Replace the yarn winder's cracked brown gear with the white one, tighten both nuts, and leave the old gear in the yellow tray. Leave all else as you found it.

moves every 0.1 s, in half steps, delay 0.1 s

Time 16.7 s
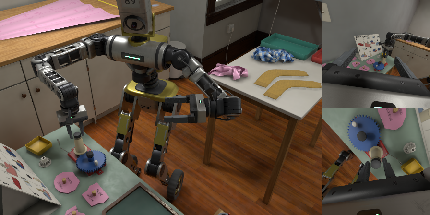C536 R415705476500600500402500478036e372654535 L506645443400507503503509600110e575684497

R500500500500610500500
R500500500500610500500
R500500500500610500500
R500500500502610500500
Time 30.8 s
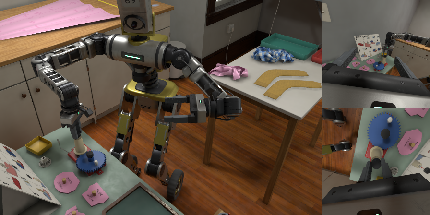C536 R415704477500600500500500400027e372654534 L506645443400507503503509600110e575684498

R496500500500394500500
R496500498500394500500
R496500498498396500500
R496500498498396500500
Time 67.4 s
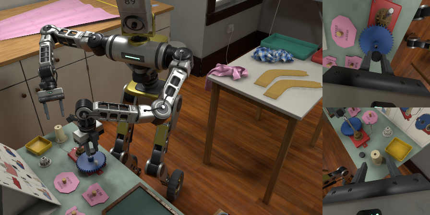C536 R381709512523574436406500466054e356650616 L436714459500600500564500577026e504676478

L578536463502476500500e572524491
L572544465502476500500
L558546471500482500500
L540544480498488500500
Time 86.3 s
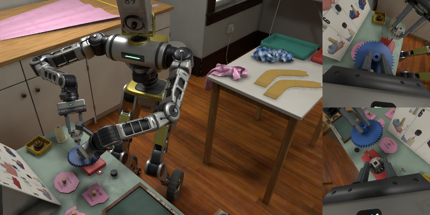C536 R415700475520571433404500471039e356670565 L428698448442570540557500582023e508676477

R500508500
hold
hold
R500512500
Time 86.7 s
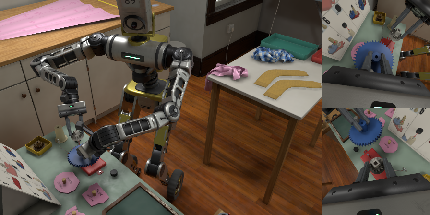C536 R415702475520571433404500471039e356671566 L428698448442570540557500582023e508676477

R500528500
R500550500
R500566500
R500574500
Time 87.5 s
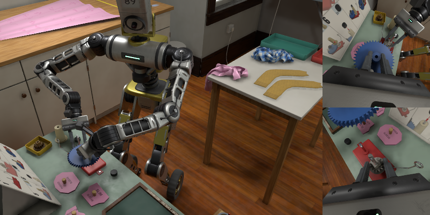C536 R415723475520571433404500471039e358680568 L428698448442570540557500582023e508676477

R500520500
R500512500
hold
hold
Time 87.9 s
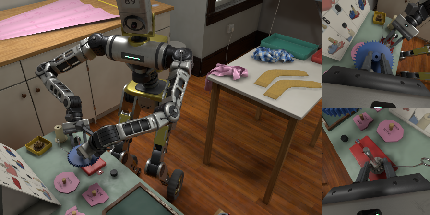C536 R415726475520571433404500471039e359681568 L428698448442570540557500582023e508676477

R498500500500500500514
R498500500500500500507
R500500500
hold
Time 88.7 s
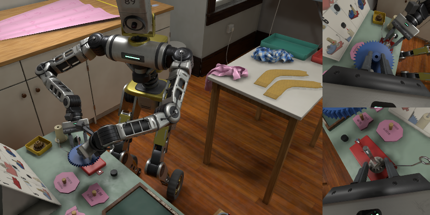C536 R415724477520571433404500471046e358680570 L427700450442570540557500582023e510679477

R472454548 L499534564e538552516
R457448558502500500500 L499540564
R447450564502500500516 L500538550
R439456567502500500500 L500532528
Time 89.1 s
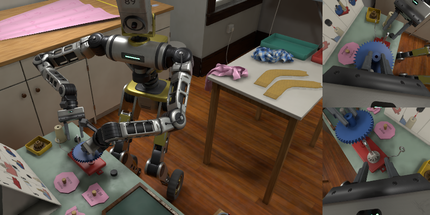C536 R406714489520572433404500471046e353670584 L427708463442571540556500583023e516689481

R435464569502500502500 L500522510
R431474569502500502500 L502512500
R431484569 L500504500500498500500
R437494563502500500500 L500500500
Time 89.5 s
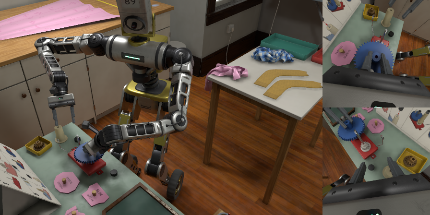C536 R392708504519573434404500471062e352657605 L427711464441570540556500583023e517691482

R444502554
R454512542502500500500
R466516530
R482516512
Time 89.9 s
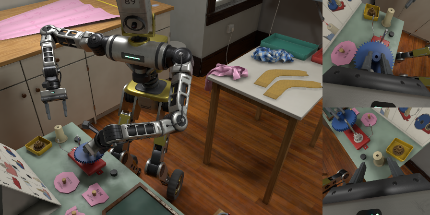C536 R382710513519573435404500471062e356649617 L427711464441570540556500583023e517691482

R494514500
R502508496
hold
hold
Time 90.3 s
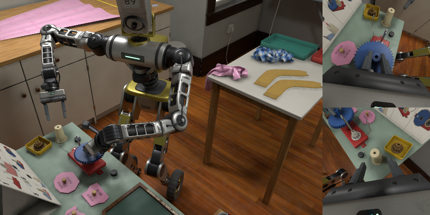C536 R381712513519573435404500471062e356650616 L427711464441570540556500583023e517691482

hold
L500508500
L500514500
L500518500
L500514498
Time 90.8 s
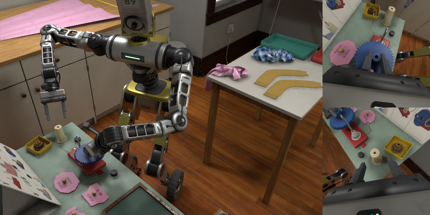C536 R381712513519573435404500471062e356650616 L427713464441570540556500583023e517692482

hold
L500502500
hold
hold
L500506500
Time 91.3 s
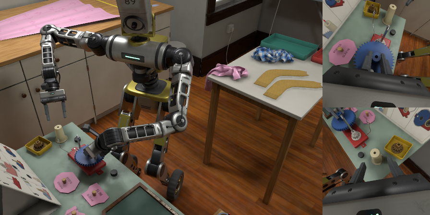C536 R381712513519573435404500471062e356650616 L427714464441570540556500583023e517692483

L500514500
L500524500
L500528500
L500526500
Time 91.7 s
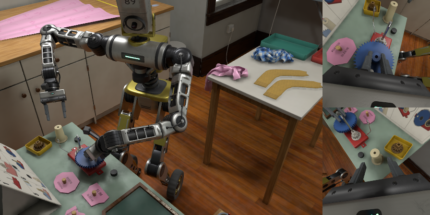C536 R381712513519573435404500471062e356650616 L427719464441570540556500583023e517694484

L500522500
L502518500
L502514500
L500508500
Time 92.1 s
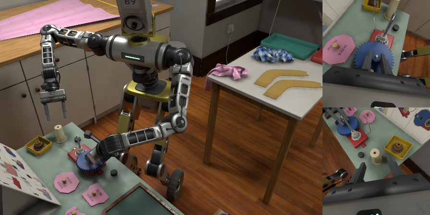C536 R381712513519573435404500471062e356650616 L427723464441570540556500583023e517695485

hold
L500500500
hold
L500500500500500500514
L500500500500500500511
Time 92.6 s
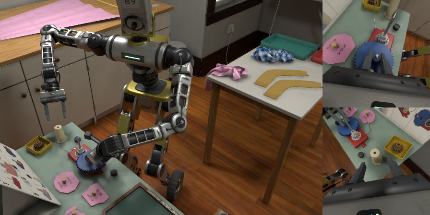C536 R381712513519573435404500471062e356650616 L427723464441570540556500583032e517695485

hold
hold
L502498500
L508490494
L516482488498502500500
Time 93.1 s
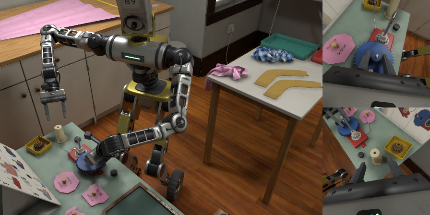C536 R381712513519573435404500471062e356650616 L428723464441570540556500583034e517695485

L530474480484512494500
L540472476468522486500
L546476472456532478500
L552486472450540472512
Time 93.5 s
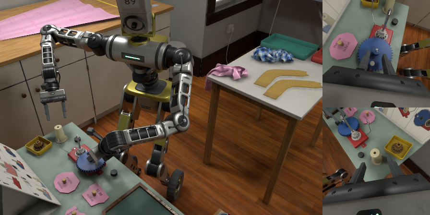C536 R382712513519573435404500471062e356650616 L434718459450580534565508576034e520689480

L554496472452546470500
L556502474456546468500
L552508476462544466500
L548512478468542468500
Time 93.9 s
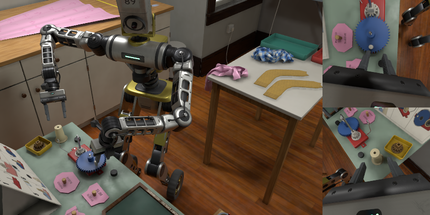C536 R382712513519573435404500471062e356650616 L446717454479597515588512546034e521681476

L540516482476534472500
L532518488482526478500
L518518494490516488500e504494498
L506516498e504496498
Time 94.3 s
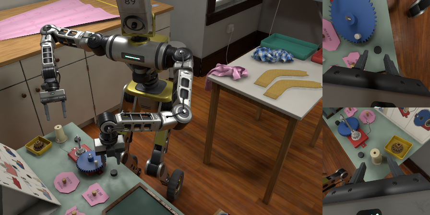C536 R381712513519573435404500471062e356650616 L454721450499600501597501523046e521678475

L500510500
hold
L500500500
hold
L500502500
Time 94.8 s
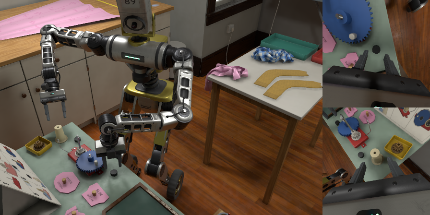C536 R382712513519573435404500471062e356650616 L454722450499600500598500522046e521678475

L500510500
L500522502
L498538502
L498548502
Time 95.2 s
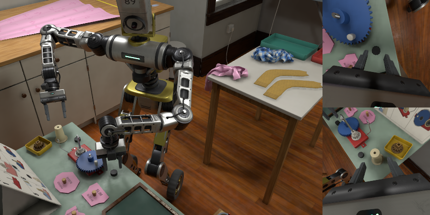C536 R382712513519573435404500471062e356650616 L454727450499600500598500522046e521680476

L500544502
L500528500
L500514500
hold
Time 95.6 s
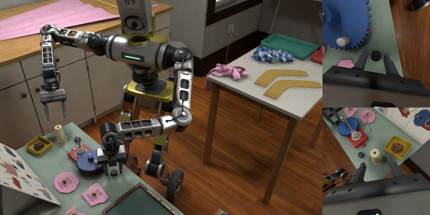C536 R381712513519573435404500471062e356650616 L454734451500600500598500522046e521683477

hold
L500500500500500500460
L500500500500500498460
L500500500500500498460
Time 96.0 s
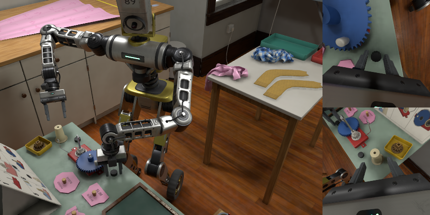C536 R381712513519573435404500471062e356650616 L454734451500600500598500522027e521683477

L500498500500500500490
L500498498500500500490
L500500498500500500490
hold
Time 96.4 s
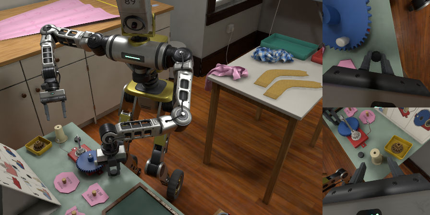C536 R381712513519573435404500471062e356650616 L454734450500600500598500522027e521683477

hold
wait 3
L500486500
L500470502500496500500
L492446504500478500500
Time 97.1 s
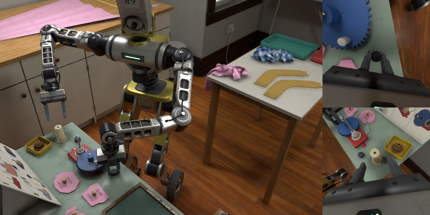C536 R381712513519573435404500471062e356650616 L454731451500600500597500523027e521682477

L480426510500460500500
L464418518500442500500e466468492
L452420524500430500500e458452490
L440432529500426500500e448444492
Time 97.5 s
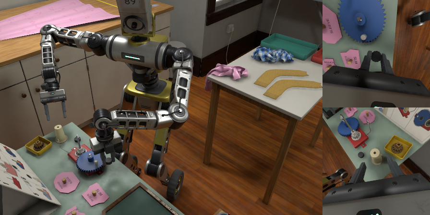C536 R382712513519573435404500471062e356649616 L447714454500600500581500559027e515675475

L430448533500426500500e438456501
L426474537500430500500e432480513
L430500535500438500500
L450524524500458502500
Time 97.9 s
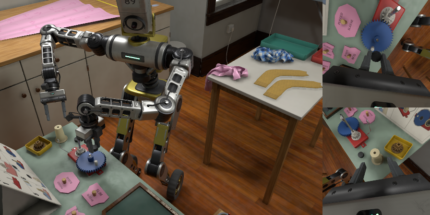C536 R381712513519573435404500471062e356650616 L432708461501600500542500591027e501669477

L474538512500478502500
L492534504
L498522502
L500512500
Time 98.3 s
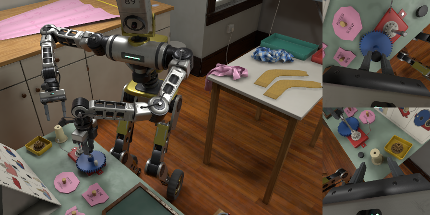C536 R382712513519573435404500471062e356650616 L429714463500600500533500594027e498673479

hold
hold
L500500500
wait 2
L500508500
L498516500
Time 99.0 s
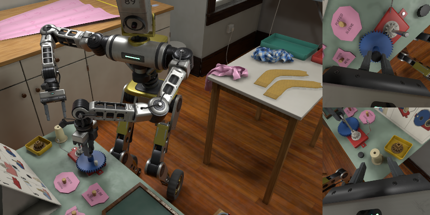C536 R381712513519573435404500471062e356650616 L429716463500600500533500594027e498673479

L498518500
L500514500
hold
hold
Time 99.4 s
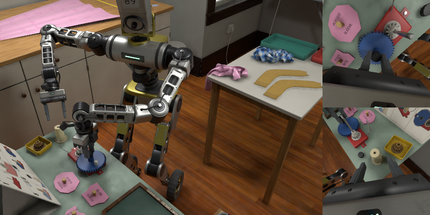C536 R381712513519573435404500471062e356650616 L429719463500600500533500594027e498675480

hold
L500500500500546500500
L500500500500592500500
L500500500500610500500e504482492
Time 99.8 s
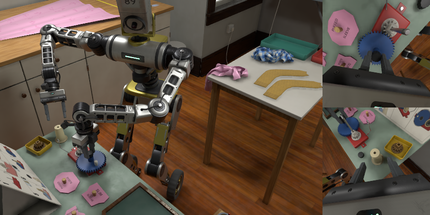C536 R382712513519573435404500471062e356650616 L429719463500600500562500579027e499674479

L500500500500610500500
L500500500500612500500
L500500500500614500500
L500500500500612500500
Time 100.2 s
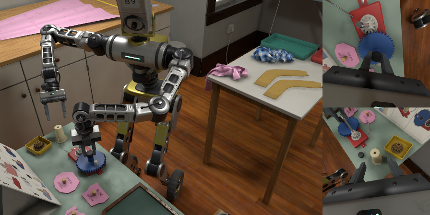C536 R382712513519573435404500471062e356650616 L429719463500600500600500508027e499671478

L500500500500612500500e502486496
L500500500498612500500
L500500500498614500500
L500500500500614500500
